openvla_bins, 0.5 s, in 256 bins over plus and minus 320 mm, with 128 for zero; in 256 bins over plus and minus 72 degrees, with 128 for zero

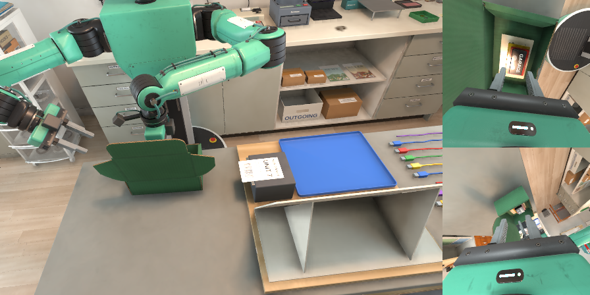R -385 -15 739, 72 41 56, 13 -87 48, 41. L -172 13 784, 4 71 70, -6 -70 71, 45. Base. Camera 659, -5 -70 -71

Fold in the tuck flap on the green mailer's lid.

132 132 110 218 172 162 95 164 106 104 120 111 145 105 128 128 128
